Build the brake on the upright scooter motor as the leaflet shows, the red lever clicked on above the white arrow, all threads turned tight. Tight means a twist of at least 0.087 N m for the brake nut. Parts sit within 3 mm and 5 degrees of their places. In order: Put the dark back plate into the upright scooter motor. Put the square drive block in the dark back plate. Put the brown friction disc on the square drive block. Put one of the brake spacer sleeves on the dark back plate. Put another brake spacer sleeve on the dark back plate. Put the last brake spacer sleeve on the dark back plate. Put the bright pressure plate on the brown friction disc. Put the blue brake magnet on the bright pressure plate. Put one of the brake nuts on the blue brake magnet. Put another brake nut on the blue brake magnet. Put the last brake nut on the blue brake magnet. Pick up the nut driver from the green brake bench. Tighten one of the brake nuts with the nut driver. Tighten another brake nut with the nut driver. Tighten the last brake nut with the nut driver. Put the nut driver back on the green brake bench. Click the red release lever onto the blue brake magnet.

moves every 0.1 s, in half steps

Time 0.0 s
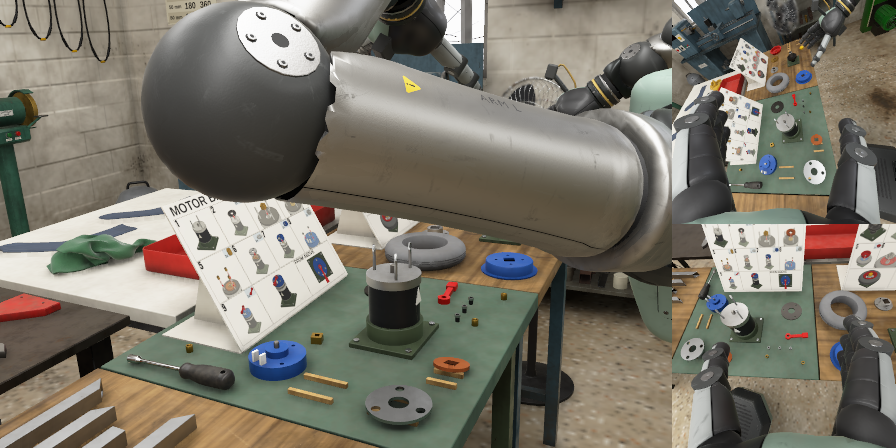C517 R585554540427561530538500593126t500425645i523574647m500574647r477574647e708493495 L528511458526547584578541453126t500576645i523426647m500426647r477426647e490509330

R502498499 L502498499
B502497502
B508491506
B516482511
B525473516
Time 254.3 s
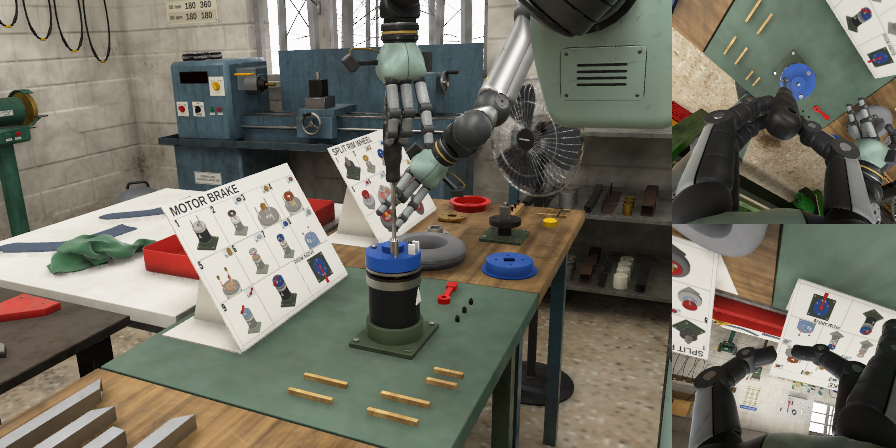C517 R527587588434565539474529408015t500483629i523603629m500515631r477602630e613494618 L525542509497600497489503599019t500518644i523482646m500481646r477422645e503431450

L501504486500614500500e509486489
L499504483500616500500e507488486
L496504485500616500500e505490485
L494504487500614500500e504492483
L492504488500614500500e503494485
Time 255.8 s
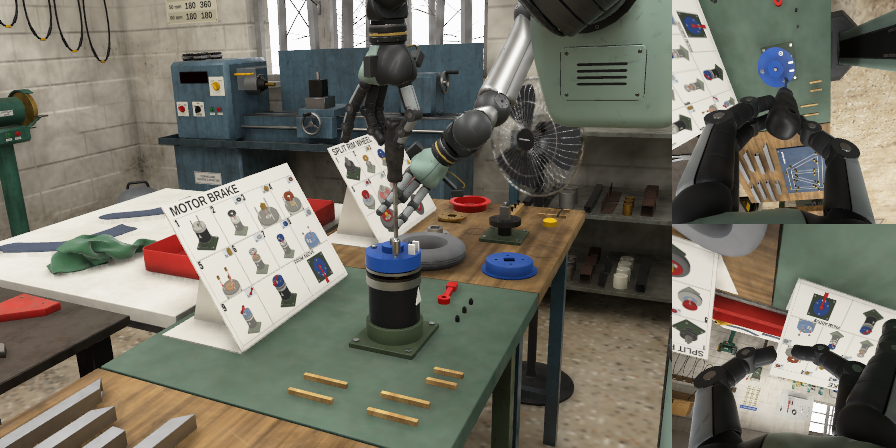C517 R527587588434565539474529408015t500483629i523603629m500515631r477602630e612494618 L521542506500600504573503432019t500518644i523482646m500481646r477422645e507424442

L500490494500492500500
L505490496500452500500
L510494494500408500500
L513496494500388500500e495508507
L513498497500384500500e498506513
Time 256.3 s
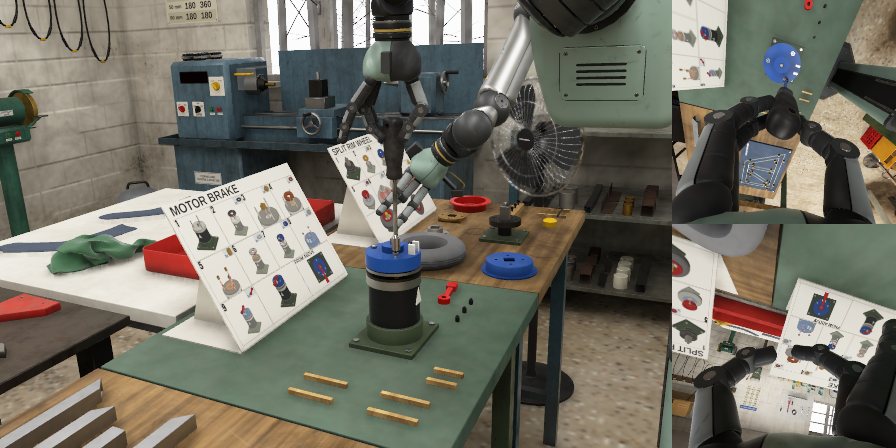C517 R527587588434565539474529408015t500483629i523603629m500515631r477602630e613494618 L522540505498600504598503482019t500518644i523482646m500481646r477422645e507424442

L513498500500384500500e496508517
L513500502502386499500e494510518
L508500504502384499500e494510518
L507498505500386500500e493512519
L505498506500384500500e491514521
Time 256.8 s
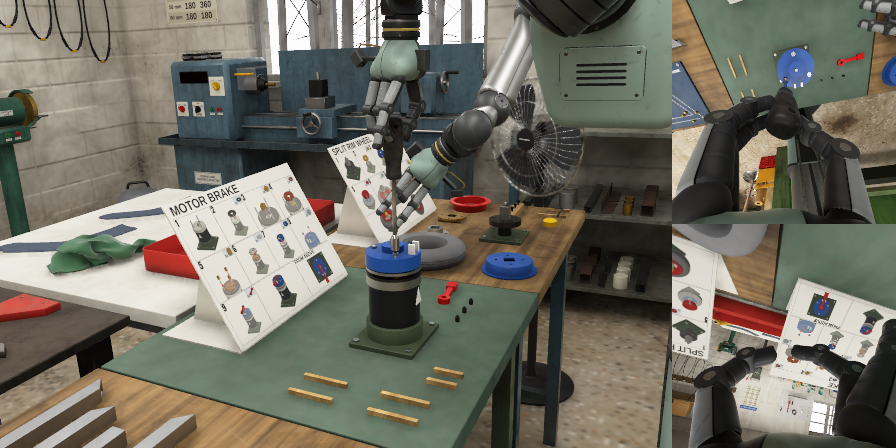C517 R527587588434565539474529408015t500483629i523603629m500515631r477602630e613494618 L525540507496600500562503578019t500518644i523482646m500481646r477422645e505427446

L504498507500384500500e490516519
L501498507500386500500e487518516
L499498508500386500500
L498500507500384500500e484520509
L494500505500386500500
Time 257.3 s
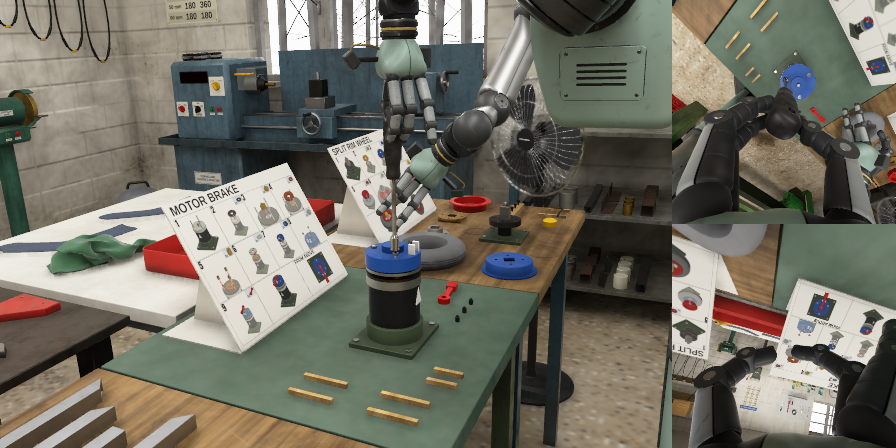C517 R527587588434565539474529408015t500483629i523603629m500515631r477602630e613494618 L525540510498600496460503592019t500518644i523482646m500481646r477422645e502432450

L493498504500384500500
L491498502500384500500e479522497
L490498498501384502500e482518491
L490498498501384502500e480522488
L490498495500384500500e477524485
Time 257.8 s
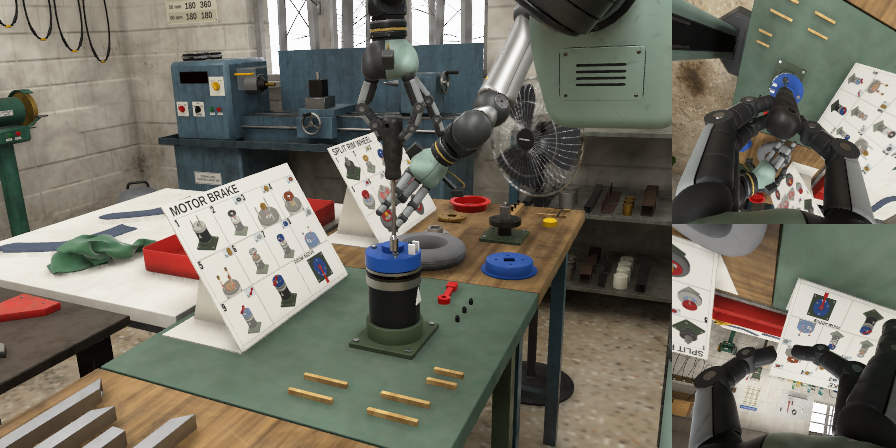C517 R527587588434565539474529408015t500483629i523603629m500515631r477602630e613494618 L522540511502600497400502507019t500518644i523482646m500481646r477422645e497437448

L491500492500384500500e477524483
L492498491500386500500e479522481
L494498487500386500500e480522480
L497498487500384500500e482520479
L498500486500386500500e485516479
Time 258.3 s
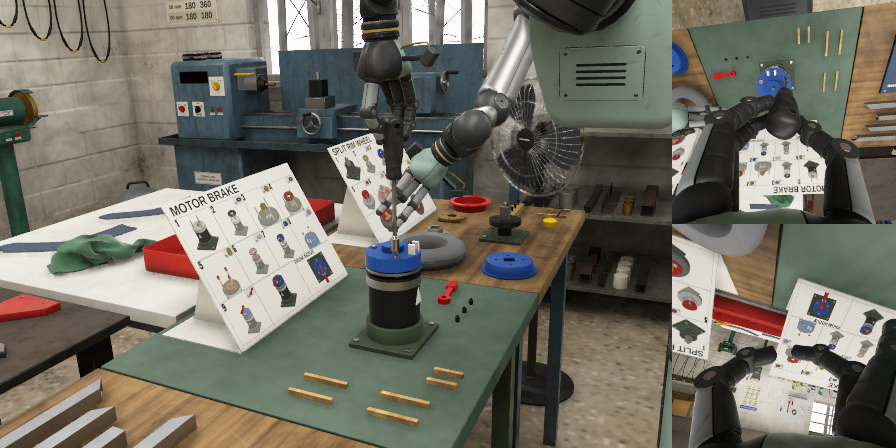C517 R527587588434565539474529408015t500483629i523603629m500515631r477602630e613494618 L520540509504600500448502415019t500518644i523482646m500481646r477422645e491443443

L500498487500386500500e487516485
L501498486500384500500e487516485
L504498486502386499500e490514485
L508498488502392499500e494512492
L505498490500434500500
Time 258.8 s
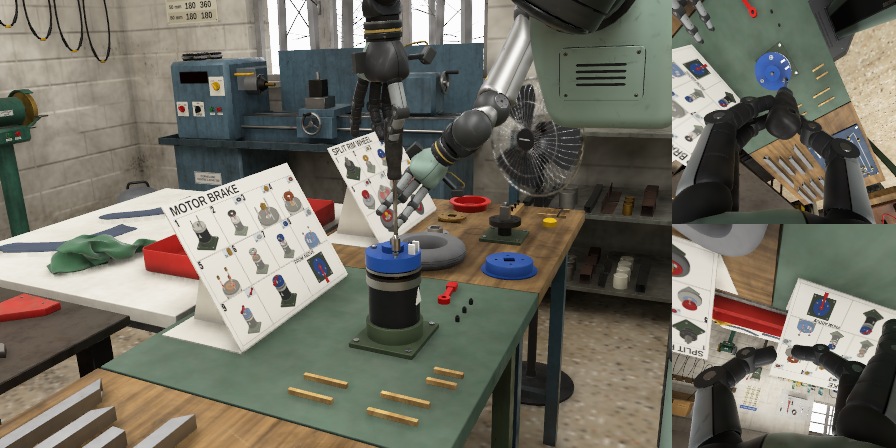C517 R527587588434565539474529408015t500483629i523603629m500515631r477602630e613494618 L520540506502600504548502412019t500518644i523482646m500481646r477422645e489447439

L503498495
L503498497500496500500
Lt500475488i500524489m500521491
L500498497
L500500497
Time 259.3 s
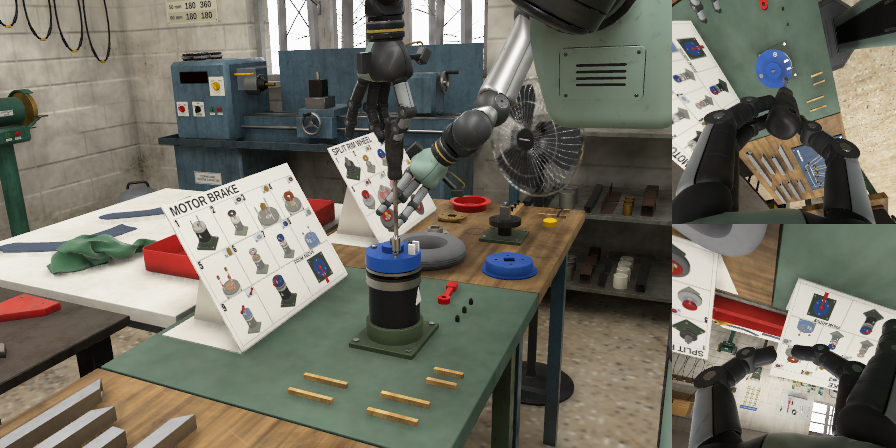C517 R527587588434565539474529408015t500483629i523603629m500515631r477602630e613494618 L521540506501600504558502418019t500518644i523482646m500481646r477422645e488447439

L500506494501500502500
L500512494501508502500
L497508500503546500500
L495504504500588500500e502498506
L498504507500610500500
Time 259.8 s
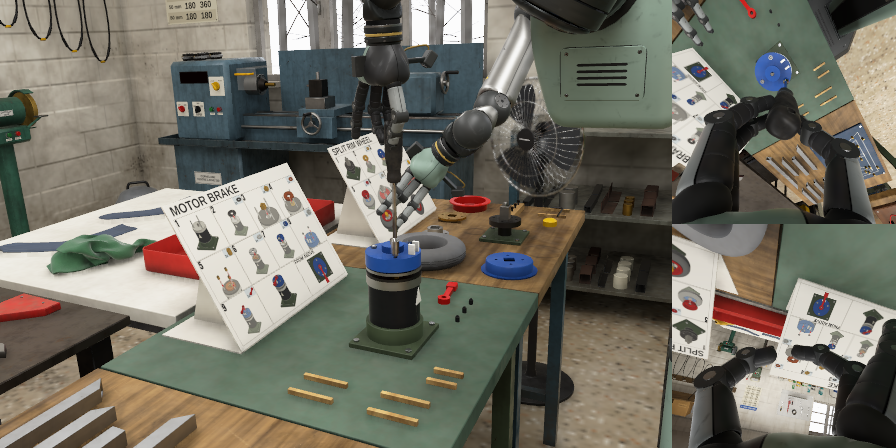C517 R527587588434565539474529408015t500483629i523603629m500515631r477602630e613494618 L520542507502600504527503404019t500518644i523482646m500481646r477422645e488447440

L499504508500614500500e509490513
L499504508500616500500
L504504507500616500500
L507504505501614502500e514484522
L510504505501616502500e516480525
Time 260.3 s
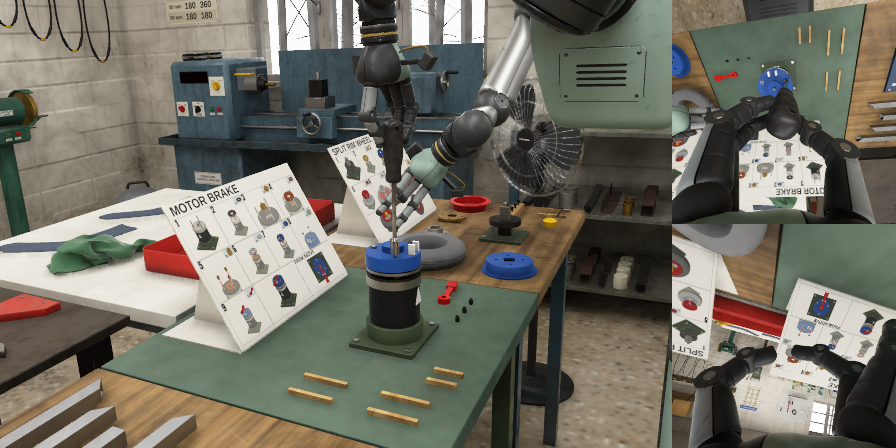C517 R527587588434565539474529408015t500483629i523603629m500515631r477602630e613494618 L520542509505600500437503422019t500518644i523482646m500481646r477422645e491444444

L510504502500614500500e518482527
L511504501500614500500e519482526
L512504498500614500500e521480522
L513504497500614500500e520480520
L513504494500616500500e520480517
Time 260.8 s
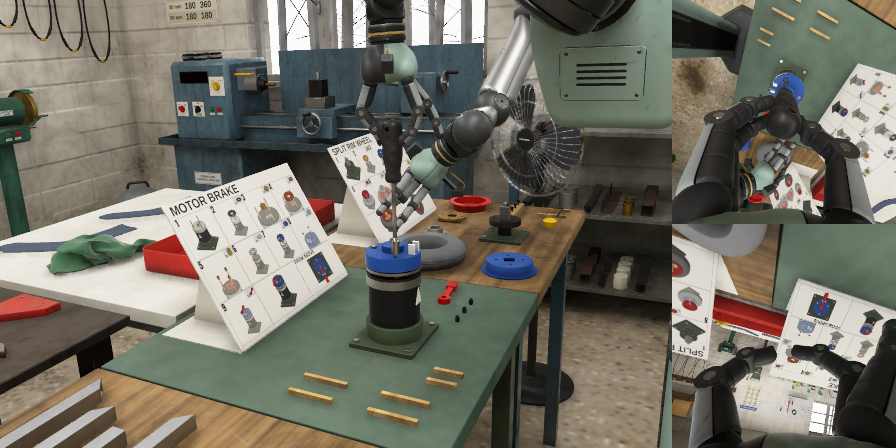C517 R527587588434565539474529408015t500483629i523603629m500515631r477602630e612494618 L523542511502600496404503527019t500518644i523482646m500481646r477422645e497437449

L513504491500616500500e520480514
L511504488500614500500e519482510
L508504488500614500500e518482506
L505504485500616500500e517482501
L505504485500616500500e516482497
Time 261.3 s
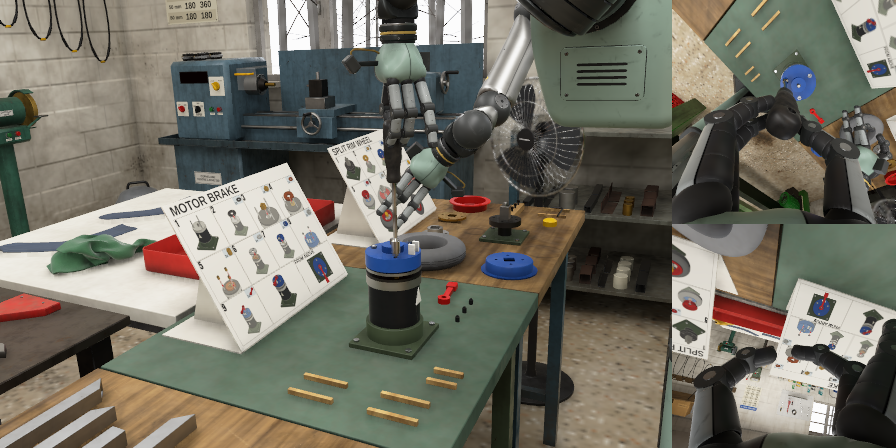C517 R527587588434565539474529408015t500483629i523603629m500515631r477602630e612494618 L525542509498600496478503597019t500518644i523482646m500481646r477422645e502431451

L501504483498616501500e515484496
L500504484498614501500e512486492
L500504484500616500500e508488488
L496504485500614500500e504490486
L491504487500614500500e504490486
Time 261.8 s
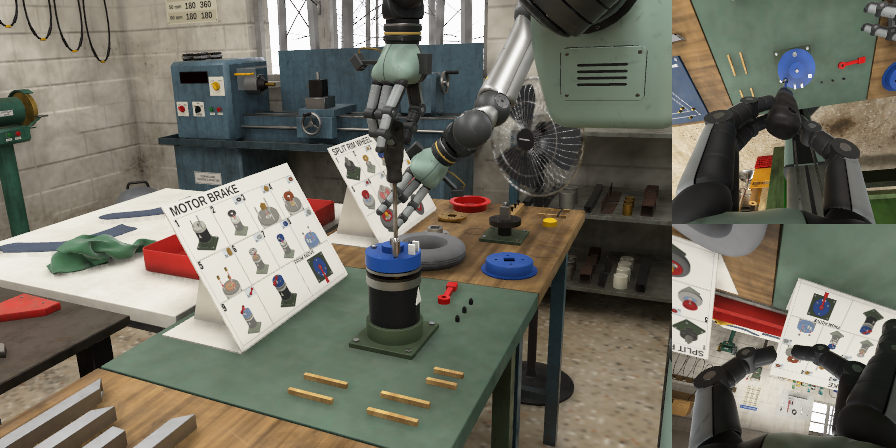C517 R527587588434565539474529408015t500483629i523603629m500515631r477602630e613494618 L525542507495600500574503567019t500518644i523482646m500481646r477422645e505427447

L490504488500614500500e504492486
L491504489498616501500e502496487
L491504492498616501500e501498489
L489504496500616500500e502496490
L490504498501606502500
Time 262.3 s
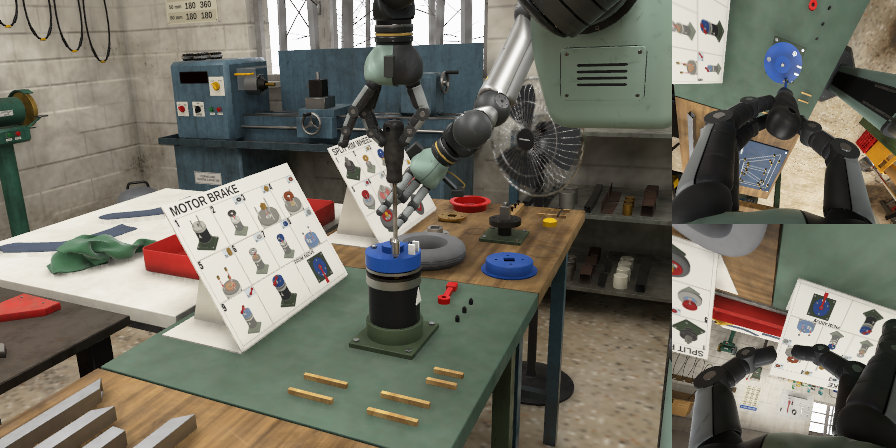C517 R527587588434565539474529408015t500483629i523603629m500515631r477602630e613494618 L522542505498600504594503467019t500518644i523482646m500481646r477422645e507424443

L495504497501566502500
L497504497500526500500
L500504497
hold
L502502496
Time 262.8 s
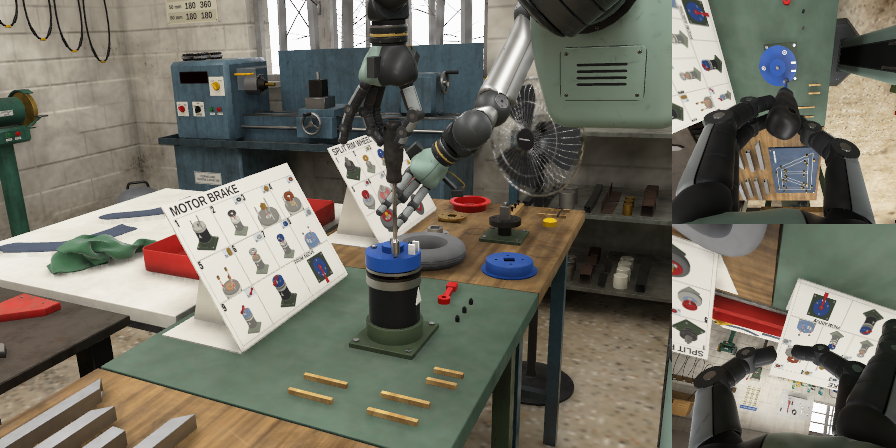C517 R527587588434565539474529408015t500483629i523603629m500515631r477602630e613494618 L521542506499600505581503441019t500518644i523482646m500481646r477422645e507424442

L502496496
L502488496500492500500
L506488495500452500500
L512494495500406500500e499502508
L513498497500386500500e499504517
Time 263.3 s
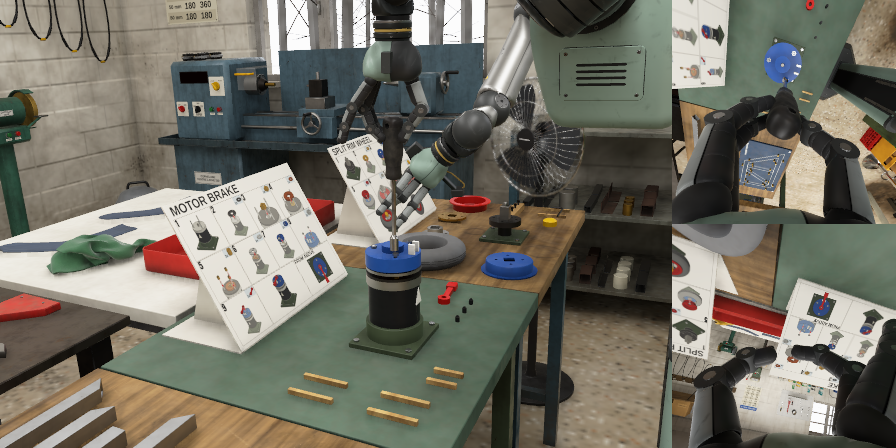C517 R527587588434565539474529408015t500483629i523603629m500515631r477602630e613494618 L522540505497600504599503483019t500518644i523482646m500481646r477422645e507424442

L514500498500380500500e497508518
L511500501500380500500e496510520
L511498504500380500500e494512521
L508498506500380500500e493514522
L505498506500380500500e490516522
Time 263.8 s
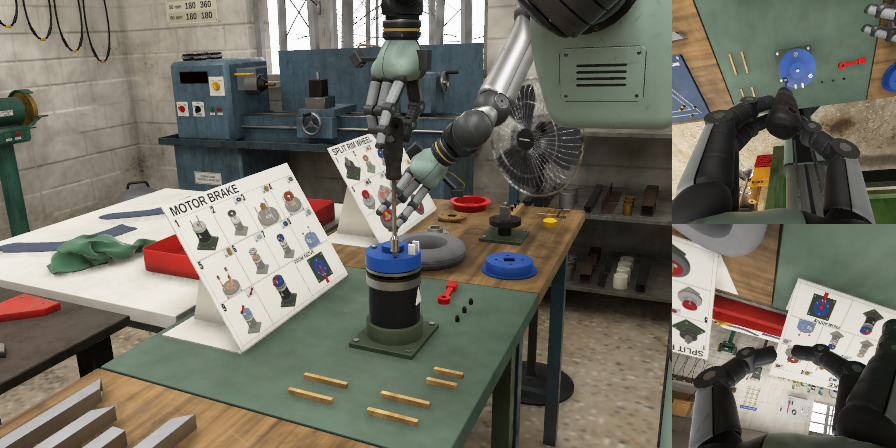C517 R527587588434565539474529408015t500483629i523603629m500515631r477602630e613494618 L525541507495600499566504575019t500518644i523482646m500481646r477422645e506427447

L504498507500382500500e489516518
L504500507500380500500e485520516
L499500508500382500500e483522511
L495498507500384500500
L494498505500382500500e480522501
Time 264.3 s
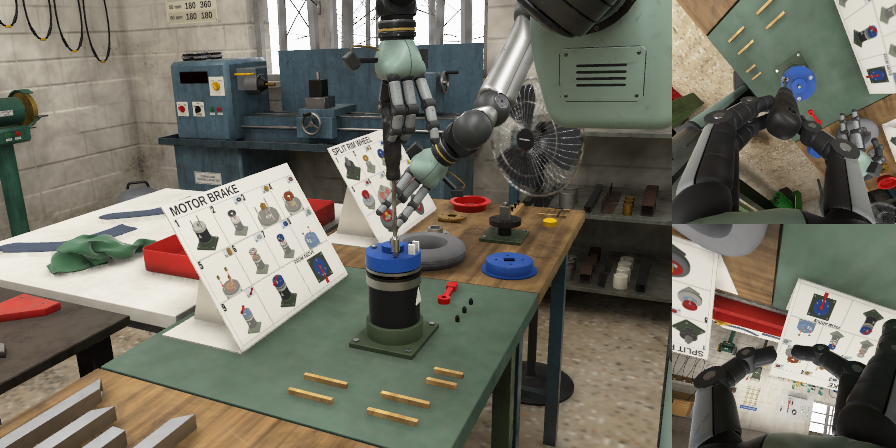C517 R527587588434565539474529408015t500483629i523603629m500515631r477602630e613494618 L525541509499600495462504592019t500518644i523482646m500481646r477422645e502432450

L493498504501382502500e480522498
L491498502500382500500e478524495
L492498499500382500500e477524491
L489498496500382500500
L489500493500382500500e477526483
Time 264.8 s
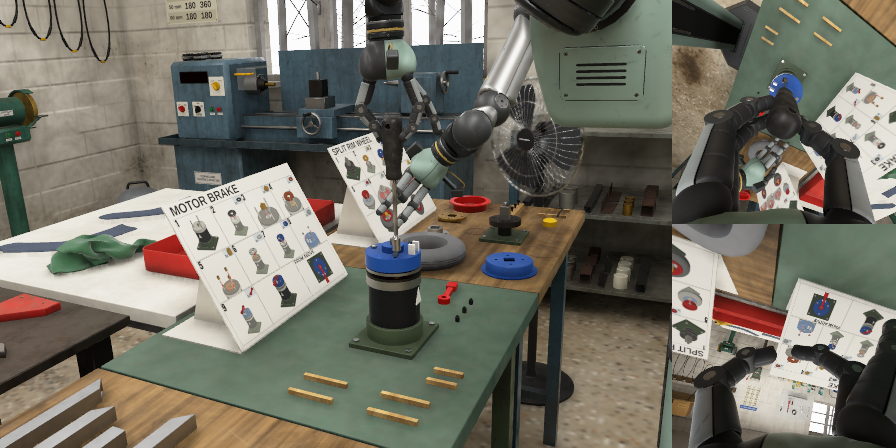C517 R527587588434565539474529408015t500483629i523603629m500515631r477602630e613494618 L522540511504600497400504495019t500518644i523482646m500481646r477422645e496438448

L491500492500382500500e480522480
L494498490500382500500e480522480
L495498488500384500500e482520479
L497498487500382500500e483520480
L498498486500380500500e486518480
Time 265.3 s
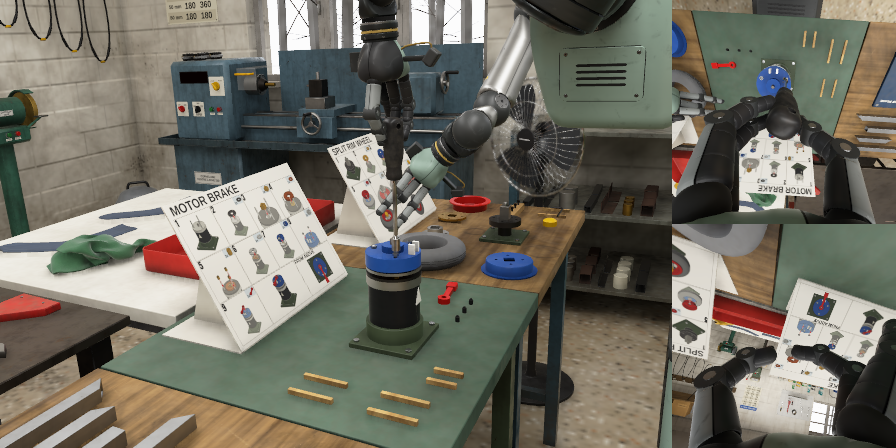C517 R527587588434565539474529408015t500483629i523603629m500515631r477602630e613494618 L520540508504600502461503408019t500518644i523482646m500481646r477422645e491444442

L500498484500382500500e489516483
L503498485500382500500e490514488
L505498488500388500500e492512494
L505498490500430500500e495508497
Le499502498
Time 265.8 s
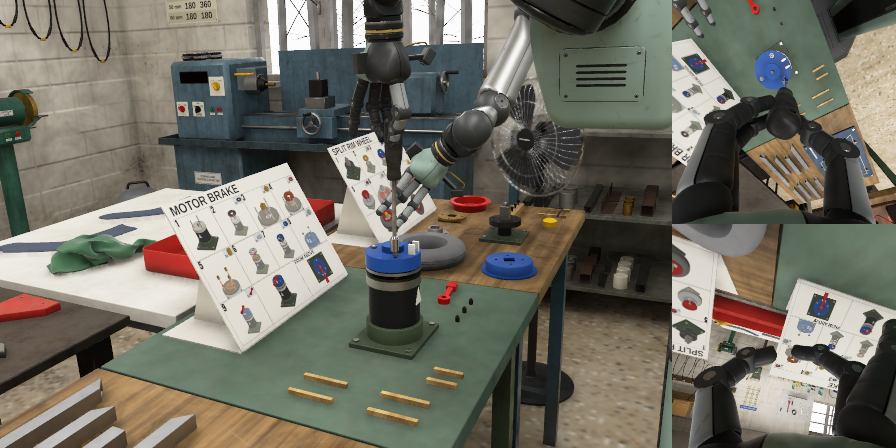C517 R527587588434565539474529408015t500483629i523603629m500515631r477602630e613494618 L520541506501600504544503410019t500518644i523482646m500481646r477422645e489447439

hold
L502498499
L502500499
L502506499
L504512499500508500500
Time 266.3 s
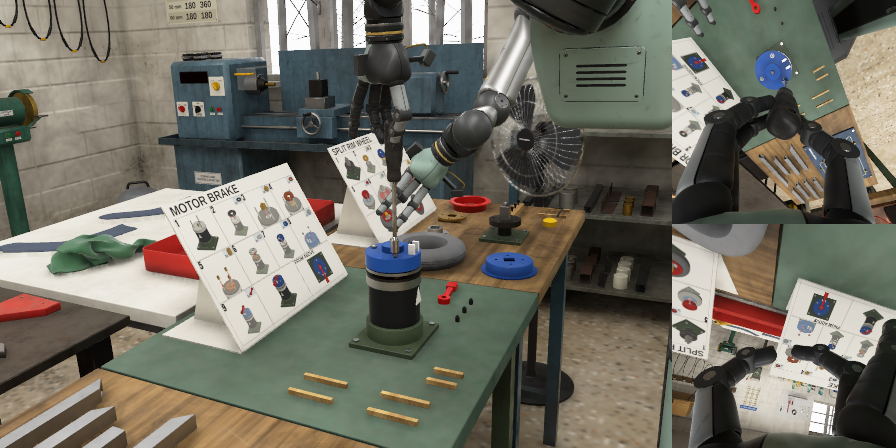C517 R527587588434565539474529408015t500483629i523603629m500515631r477602630e613494618 L520542506501600504544503410019t500518644i523482646m500481646r477422645e489447440

L501510502500548500500
L498504504500592500500e504494507
L498504507500616500500
L499504508501620502500
L502504506501620502500e513486518
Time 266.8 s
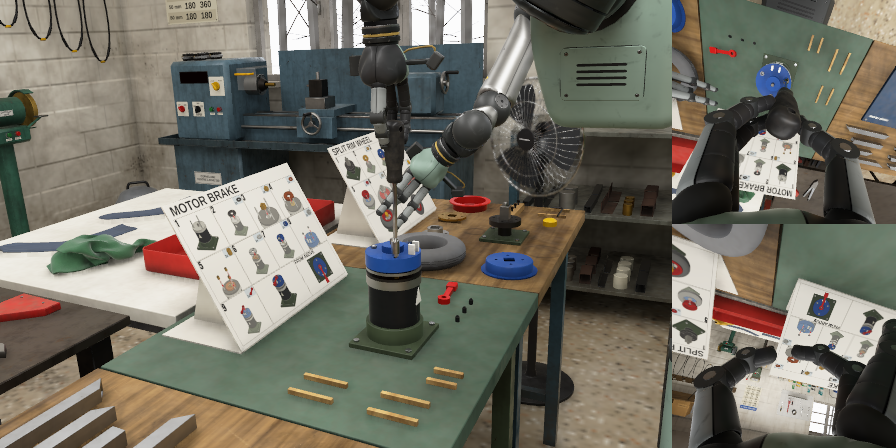C517 R527587588434565539474529408015t500483629i523603629m500515631r477602630e613494618 L520542509504600502458504409019t500518644i523482646m500481646r477422645e490446442

L504504505500622500500
L507504505500622500500
L510504502500618500500e518482524
L511504501501618502500e524476525
L512504498501620502500e522478523
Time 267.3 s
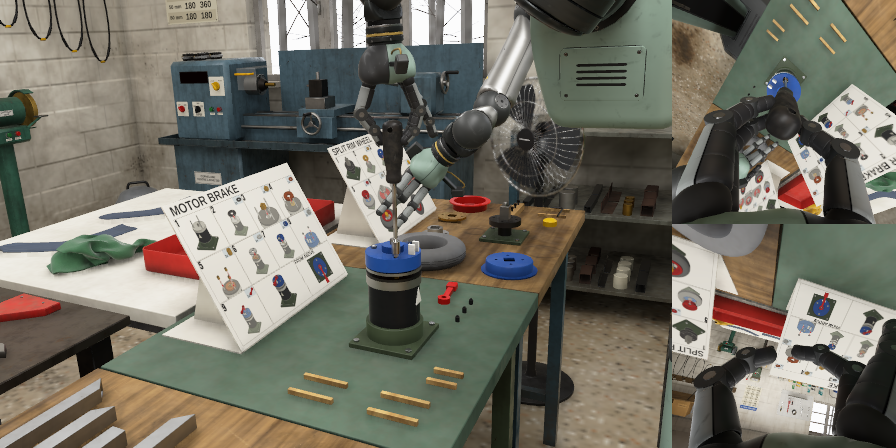C517 R527587588434565539474529408015t500483629i523603629m500515631r477602630e613494618 L522542511503600498400503499019t500518644i523482646m500481646r477422645e495440447

L513504497500620500500e520480520
L510504494500622500500e521480519
L509504492500620500500e520480514
L509504489500620500500e519480510
L510504487500620500500e520480504
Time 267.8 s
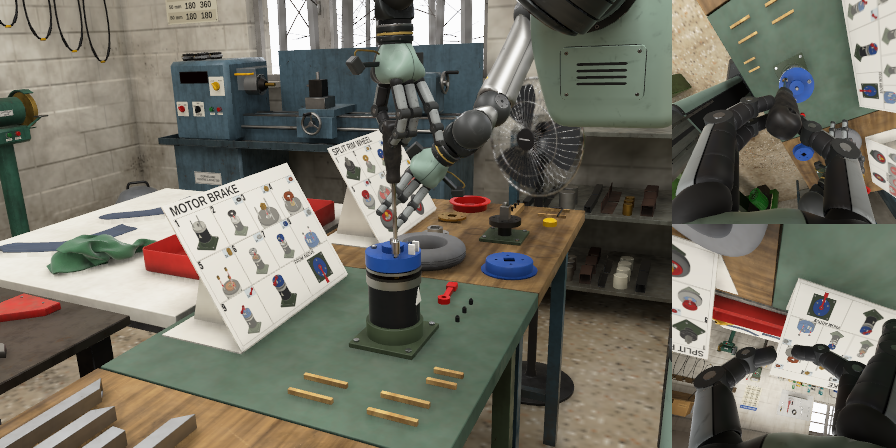C517 R527587588434565539474529408015t500483629i523603629m500515631r477602630e612494618 L525542510499600496455504589019t500518644i523482646m500481646r477422645e500433451

L508504485500620500500e518482500
L504504486500622500500e516484497
L501504486500622500500e512484492
L500504484500620500500e509484489
L497504484500620500500e508486488
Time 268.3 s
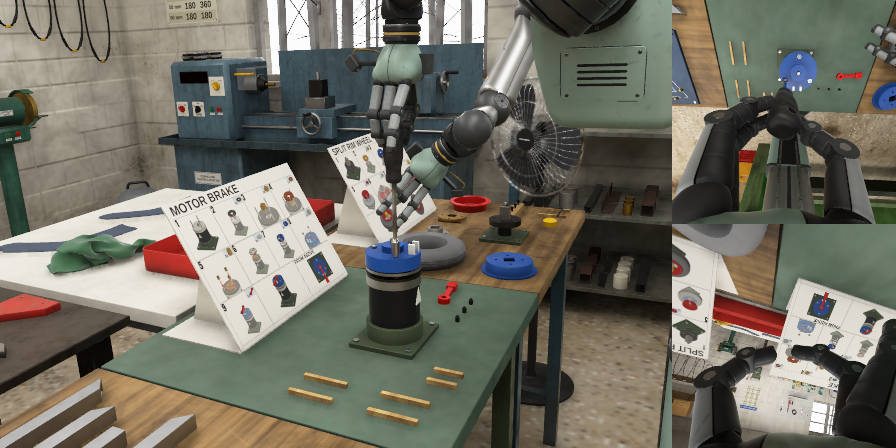C517 R527587588434565539474529408015t500483629i523603629m500515631r477602630e613494618 L525542507496600499561504579019t500518644i523482646m500481646r477422645e505428449

L496504485500620500500e505488485
L492504488500618500500e503492485
L491504489500620500500t500475489i500525489e503492485
L491504492500620500500e504494486
L490504495500622500500e502494490
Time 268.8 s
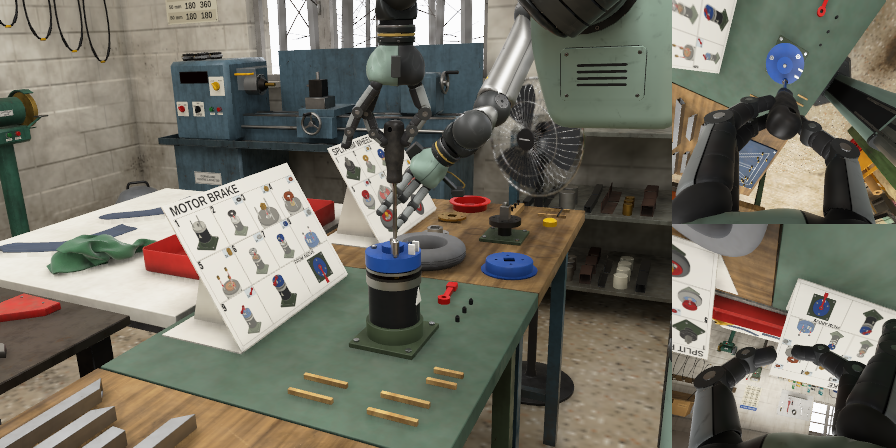C517 R527587588434565539474529408015t500483629i523603629m500515631r477602630e613494618 L523542506497600503598503481019t500518645i523482646m500481646r477422645e507425444

L490504495500612500500e502496493
L493504495500570500500
L497504497500528500500
hold
hold
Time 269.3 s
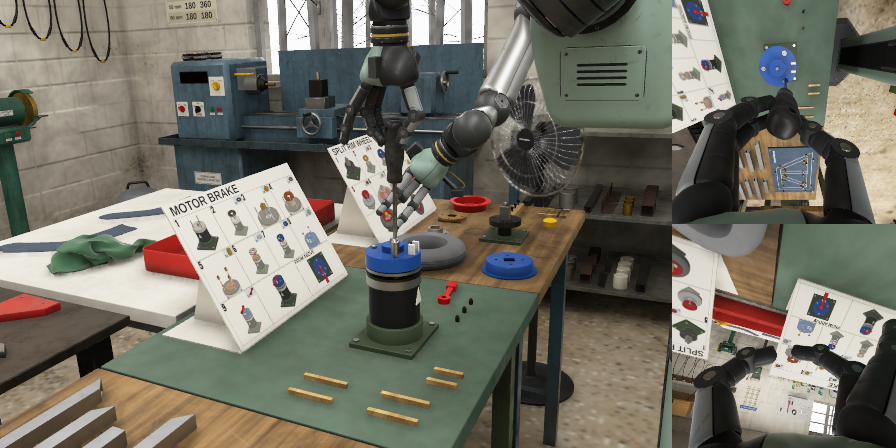C517 R527587588434565539474529408015t500483629i523603629m500515631r477602630e613494618 L522542506499600504581503441019t500518645i523482646m500482646r477422645e507424443

L502496496
L502488496500490500500
L506490495500450500500
L510494494500406500500
L512498495500386500500e496506514
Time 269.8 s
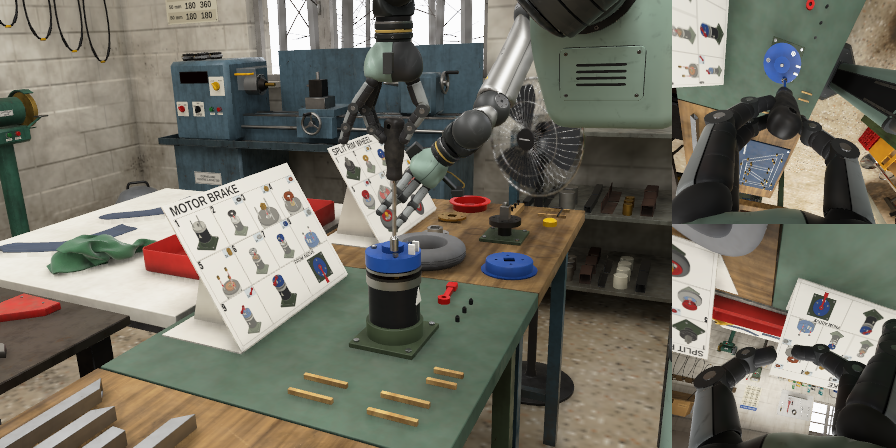C517 R527587588434565539474529408015t500483629i523603629m500515631r477602630e613494618 L522541506498600503596503474019t500519645i523482646m500482646r477422645e507424443

L513498500500380500500e500506518
L510498502500380500500e497510521
L510498505500382500500e493514519
L507500505500382500500e491514521
L505500506500382500500e490516519
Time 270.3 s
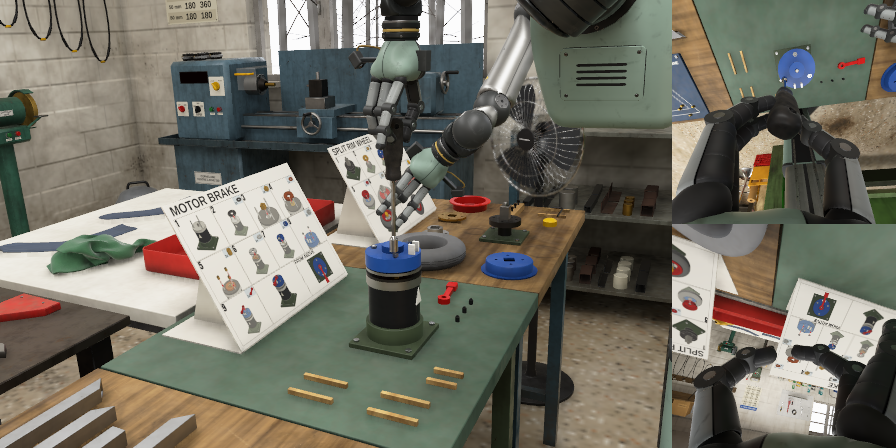C517 R527587588434565539474529408015t500483629i523603629m500515631r477602630e613494618 L525541507496600499557503582019t500519645i523482646m500482646r477422645e506427448

L502498506500380500500e487518516
L501498507500380500500
L500498506500382500500
L498498507500380500500e482522507
L494500505500382500500
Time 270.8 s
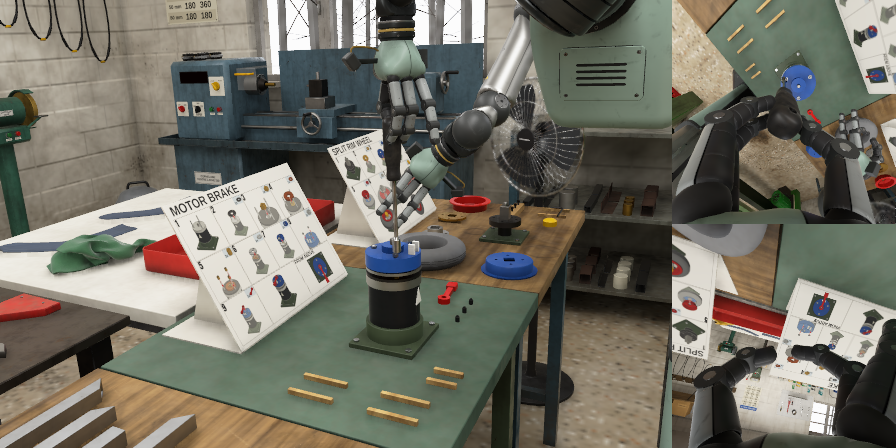C517 R527587588434565539474529408015t500483629i523603629m500515631r477602630e613494618 L525541510499600495461504592019t500519645i523482646m500482646r477422645e501432450

L493498504500382500500
L492498499500380500500e478522493
L490498498500382500500
L490498498501380502500
L492500494500380500500e480524483
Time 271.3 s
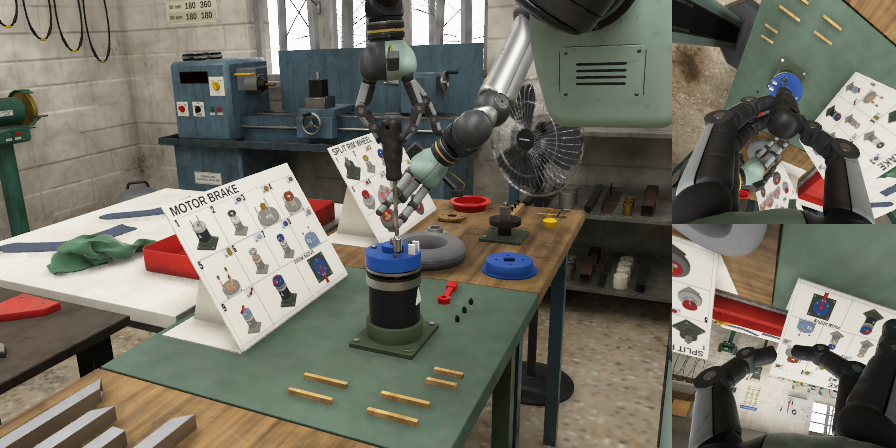C517 R527587588434565539474529408015t500483629i523603629m500515631r477602630e612494618 L522541511503600498400503494019t500519645i523482646m500482646r477422645e495439448

L492500491500382500500e483520480
L494498490500380500500e482520481
L495498488500382500500e482520481
L497498487500380500500e483518480
L498498486500384500500e486518483
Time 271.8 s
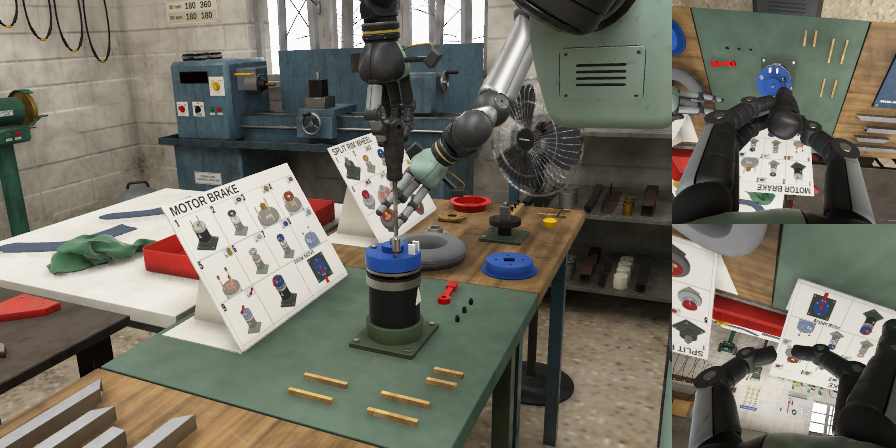C517 R527587588434565539474529408015t500483629i523603629m500515631r477602630e613494618 L520541509504600501452503412019t500519645i523482646m500482646r477422645e491444442

L501498486502382499500e488516486
L504498486500382500500e491514492
L505498488500392500500e495510497
L505498493500432500500
L503498495502472499500
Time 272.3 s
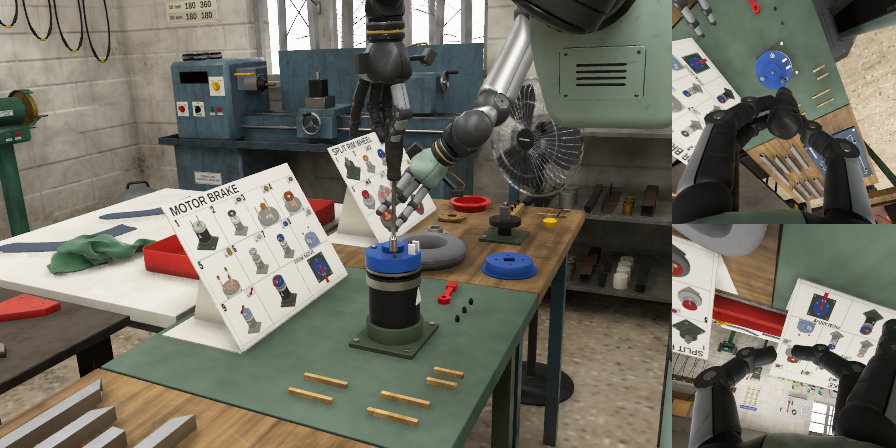C517 R527587588434565539474529408015t500483629i523603629m500515631r477602630e613494618 L520541507500600504546503411019t500519645i523482646m500482646r477422645e489447440

hold
hold
L499506496497502500500t500474488m500519492
L499514496496508498500
L498510501496546498500
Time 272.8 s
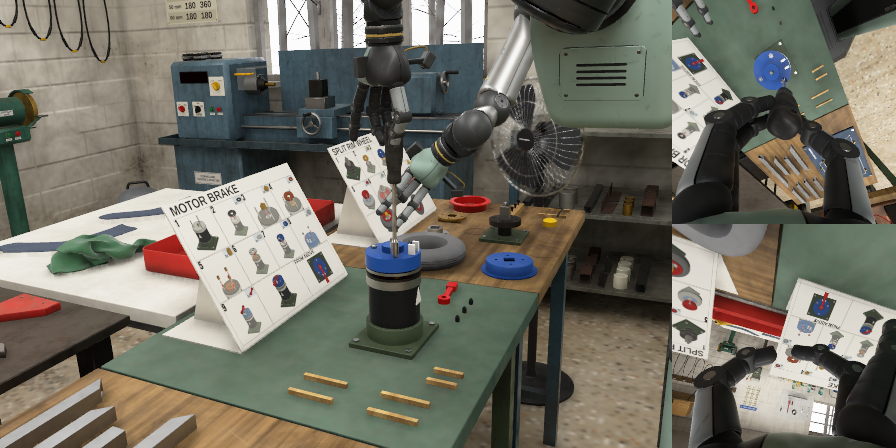C517 R527587588434565539474529408015t500483629i523603629m500515631r477602630e613494618 L520542506502600503544502410019t500518645i523482646m500482646r477422645e488448441

L498504504499588498500e506494510
L500506506500608500500
L501504504501610502500
L502504506501612502500e511486519
L504506505500612500500
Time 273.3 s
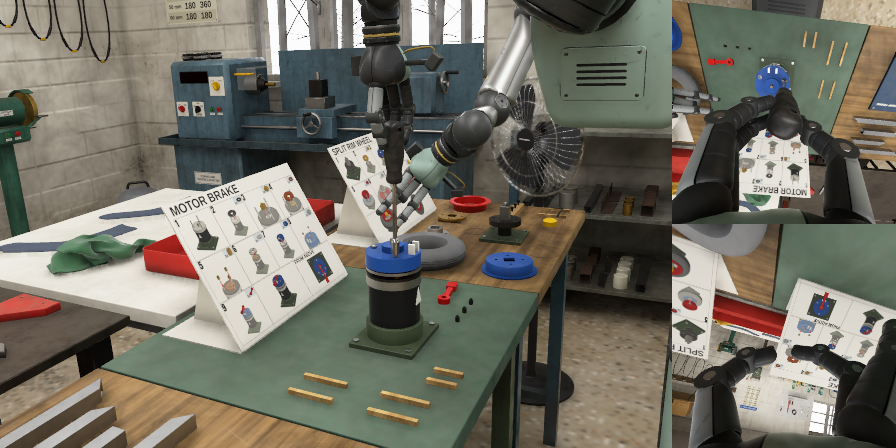C517 R527587588434565539474529408015t500483629i523603629m500515631r477602630e613494618 L520542509503600500445502417019t500518645i523482646m500482646r477422645e491445444

L507506505498614501500e517482523
L508504504500610500500e518482521
L510504502500612500500e517482520
L512506498500612500500e516484518
L512504495501614502500e517482514
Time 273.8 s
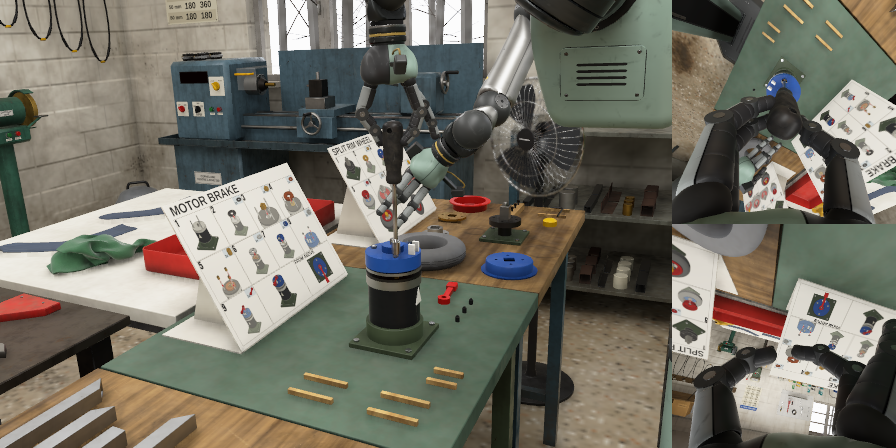C517 R527587588434565539474529408015t500483629i523603629m500515631r477602630e613494618 L522542511502600497400501495019t500518645i523482646m500482646r477422645e495439449

L510504494500612500500e516482513
L511504491500614500500e516484510
L511504491500612500500e515484505
L508504488500610500500e515484503
L507504486500614500500e513484500
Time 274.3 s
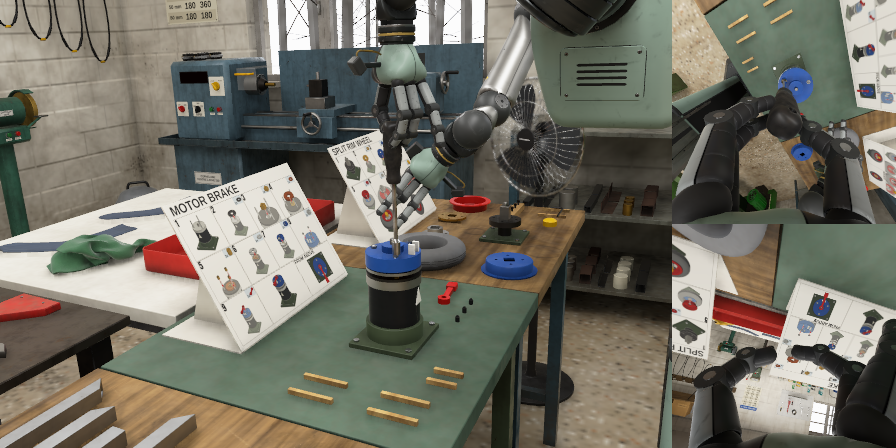C517 R527587588434565539474529408015t500483629i523603629m500515631r477602630e613494618 L525542509498600497454501589019t500518645i523482646m500482646r477422645e500433450

L505504485500612500500e510486497
L503504485500612500500e510488494
L501504486500612500500e508488491
L500504484500612500500e507490489
L497504484500612500500e505490488
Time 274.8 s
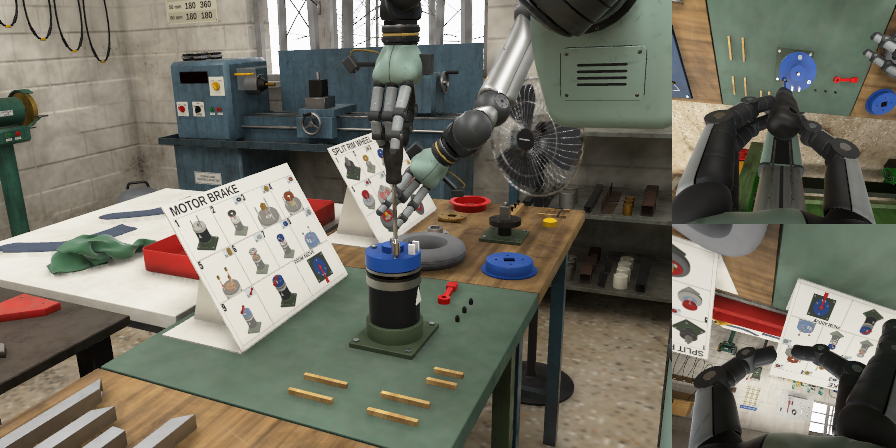C517 R527587588434565539474529408015t500483629i523603629m500515631r477602630e613494618 L525542507497600500545501589019t500518645i523482646m500482646r477422645e503429447

L494504487500612500500e505492488
L492504488500612500500e504492489
L492504491500612500500e504494489
L491504492500614500500e504494492
L492504494500610500500e503494495
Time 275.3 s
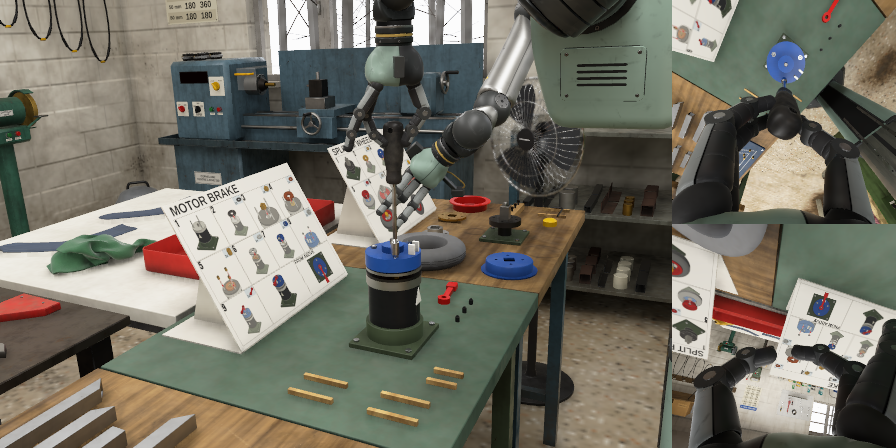C517 R527587588434565539474529408015t500483629i523603629m500515631r477602630e613494618 L523542505499600503600501495019t500518645i523482646m500482646r477422645e505426443

L490504495500612500500e504494499
L490504498500604500500e505496503
L496504498500566500500e504500505
hold
hold
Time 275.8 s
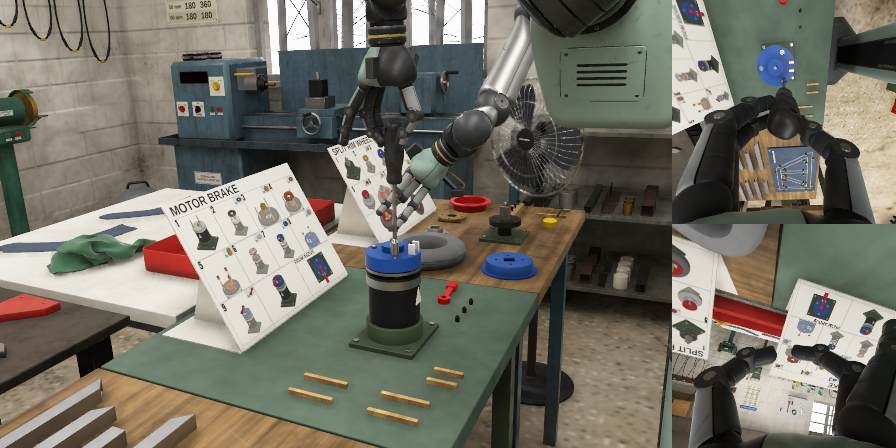C517 R527587588434565539474529408015t500483629i523603629m500515631r477602630e613494618 L521542506501600503580501440019t500518645i523482646m500482646r477422645e506425443

L500504494500502500500
hold
hold
L502496496
L502490496498492501500
